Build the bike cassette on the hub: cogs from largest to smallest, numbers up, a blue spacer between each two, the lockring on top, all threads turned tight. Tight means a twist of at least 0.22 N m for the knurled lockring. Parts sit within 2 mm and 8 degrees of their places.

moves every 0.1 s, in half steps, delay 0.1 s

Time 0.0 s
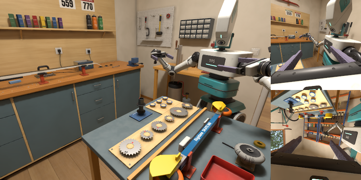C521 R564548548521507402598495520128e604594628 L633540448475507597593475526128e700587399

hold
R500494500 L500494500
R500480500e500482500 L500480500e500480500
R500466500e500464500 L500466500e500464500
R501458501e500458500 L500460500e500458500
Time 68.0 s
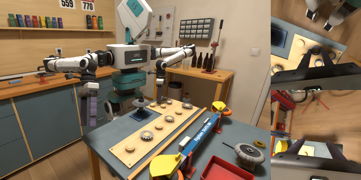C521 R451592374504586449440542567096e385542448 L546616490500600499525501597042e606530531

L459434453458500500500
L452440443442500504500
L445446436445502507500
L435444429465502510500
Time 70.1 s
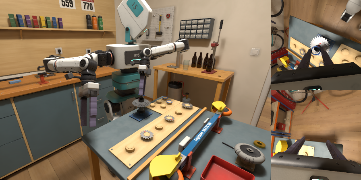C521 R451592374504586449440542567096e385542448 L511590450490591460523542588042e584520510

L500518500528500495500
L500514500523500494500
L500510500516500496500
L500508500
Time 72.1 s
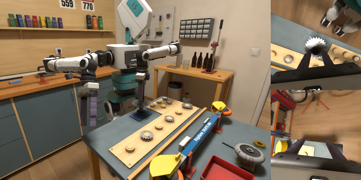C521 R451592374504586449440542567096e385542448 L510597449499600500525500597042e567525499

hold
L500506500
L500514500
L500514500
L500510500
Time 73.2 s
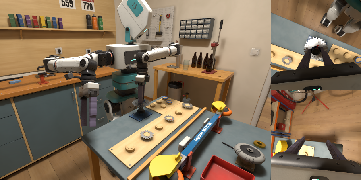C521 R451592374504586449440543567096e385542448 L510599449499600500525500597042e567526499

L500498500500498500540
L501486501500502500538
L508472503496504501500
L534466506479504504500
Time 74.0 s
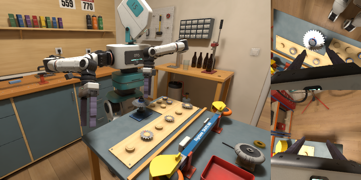C521 R451592374504586449440543567096e385542448 L522592452497596473526527593088e587520512

L606516536476506487500e576504591
L619524535493504482500e560506584
L623530533500502480500e550512579
L623536536504502479500e541512575
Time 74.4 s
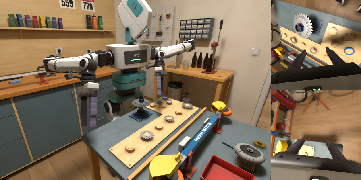C521 R451592374504586449440543567096e385542448 L545595458502587451533546583088e605521532

L621538535506504480500e532516572
L617542533520504486500e522512557
L612546533540502495500e511502531
L600546530554502506500
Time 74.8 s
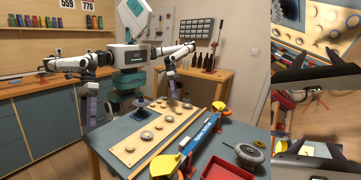C521 R451592374504586449440543567096e385542448 L571603466512590457540535584088e613525549

L588546526561504516500
L565546520548504517500
L541544513528504511500
L521536507
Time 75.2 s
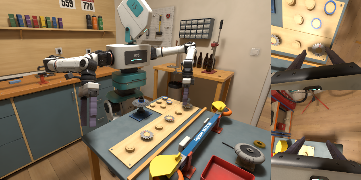C521 R451592374504586449440542567096e385542448 L590614472502600495541504591088e612528544

L508526503503500500500
L503514500
L500506500
hold
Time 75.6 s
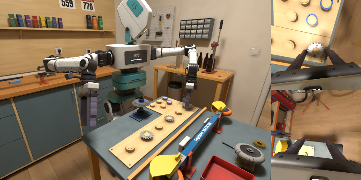C521 R451592374504586449440542567096e385542448 L593620473500600500542500591088e612531542

hold
L499500499500500500460
L499500499500500500460
L500500500500500500460
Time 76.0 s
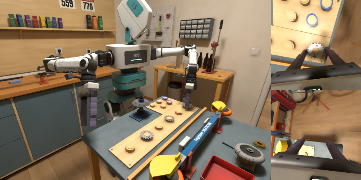C521 R451592374504586449440542567096e385542448 L593620473500600500542500591088e612531542

L500500500500500500490
L500498500500500500490
L499490499500500500490
L496476499497500500500
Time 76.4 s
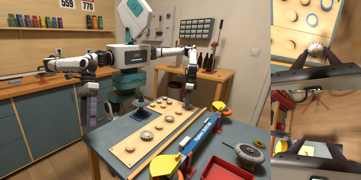C521 R451592374504586449440542567096e385542448 L593620473500600500542500591075e612531542

L477462494484500493500
L452450486468500484500
L431448478452500480500
L420454475441502483500
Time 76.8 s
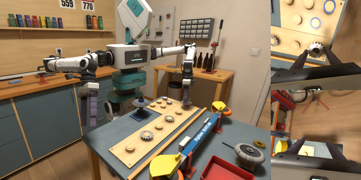C521 R451592374504586449440542567096e385542448 L588612471506599488542509590075e613527546

L405456473451502493500e499482504
L391454470469502505500
L386458467486504511500
L384464468494504514500
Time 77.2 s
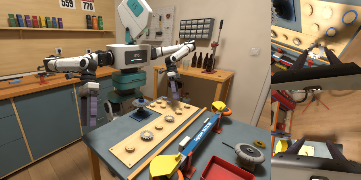C521 R451592374504586449440542567096e385542448 L568602465512588454544537582075e612523546

L384466471498504516500e461480429
L383468470498504516500e457482430
L381470468497506517500e455490435
L381476468497506520500e457500439
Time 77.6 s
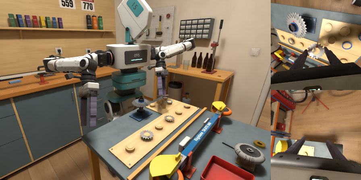C521 R451592374504586449440542567096e385542448 L542594458502588452542543580075e603519530

L388480470497506520500e455504443
R500500500 L397486473497504514500e447502443
L422492478499502507500
L449496486
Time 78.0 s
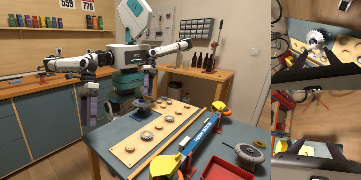C521 R451592374504586449440542567096e385542448 L518590452489586451539549578075e592518517

L473498493
hold
hold
hold
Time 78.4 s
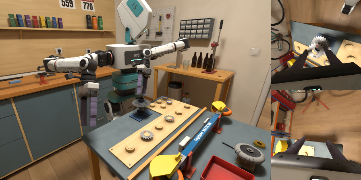C521 R451592374504586449440542567096e385542448 L510589450488586451539550578075e586518512

hold
L501504499507500499500
L501508499514500497500
L500514500523500494500
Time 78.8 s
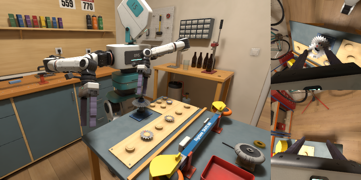C521 R451592374504586449440543567096e385542448 L510590450488587452539548579075e586518512

L499516501528500492500
L499518501528500492500
L500516500527500493500
L500514500523500494500
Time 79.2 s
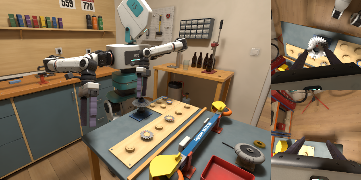C521 R450592374504586449440542567096e385542448 L510593450493595470541530586075e580519507

L500510500516500496500
L500508500509500497500
L500506500
L500504500
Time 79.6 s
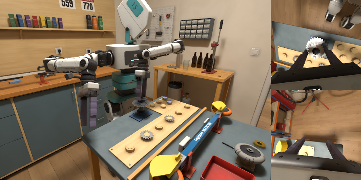C521 R450592374504586449440542567096e385542448 L510596450496598483542517589075e575521504

L500502497503500500500
L499500496509500497500
L499500496513500496500
L499500496513500496500
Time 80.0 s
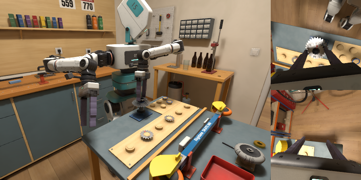C521 R451592374504586449440542567096e385542448 L510596450497599487542514590075e573522502

L499500496511500497500
L499500496509500497500
L499502499509500497500
L500502500506500500500
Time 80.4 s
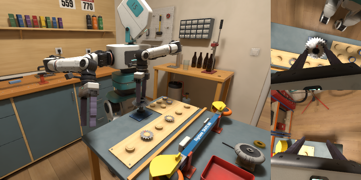C521 R451592374504586449440542567096e385542448 L510596449499600496542504591075e568523500

L500502500503500500500
L501504501
hold
L500502500
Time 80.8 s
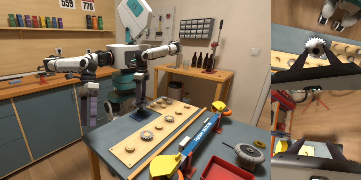C521 R451592374504586449440542567096e385542448 L510597449500600499542500591075e566524499

hold
hold
hold
L500508500
L500516500
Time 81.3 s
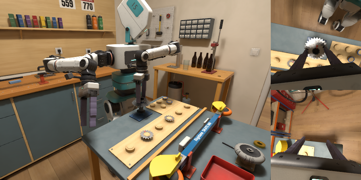C521 R451592374504586449440542567096e385542448 L510597449500600499542501591075e566524499

L500514500
hold
hold
L500500500500500500510
